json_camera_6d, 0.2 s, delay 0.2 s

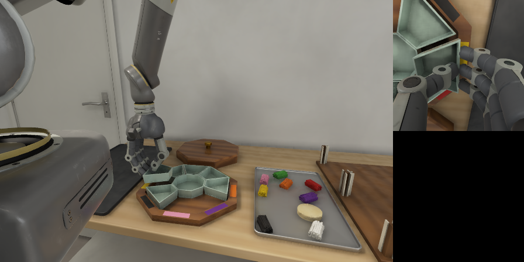R -150 114 692, 2 96 26, -98 -4 21, 0, tips 0 -11 175, 30 8 178, 0 9 178, -30 10 177. Base. Camera 1193, -2 -96 -27
{"arm": {"position": [-0.150, 0.114, 0.692], "rotation": [-0.214, 0.261, -0.941, -0.977, -0.039, 0.211], "gripper": 0.000, "thumb": [0.000, -0.011, 0.175], "index": [0.030, 0.008, 0.178], "middle": [0.000, 0.009, 0.178], "ring": [-0.030, 0.010, 0.177]}, "base": [0.000, 0.000, 0.000]}

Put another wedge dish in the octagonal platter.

{"arm": {"position": [-0.145, 0.139, 0.698], "rotation": [-0.223, 0.259, -0.940, -0.975, -0.041, 0.220], "gripper": 0.000, "thumb": [0.000, 0.011, 0.163], "index": [0.030, -0.004, 0.172], "middle": [0.000, -0.002, 0.172], "ring": [-0.030, -0.002, 0.172]}, "base": [0.000, 0.000, 0.000]}
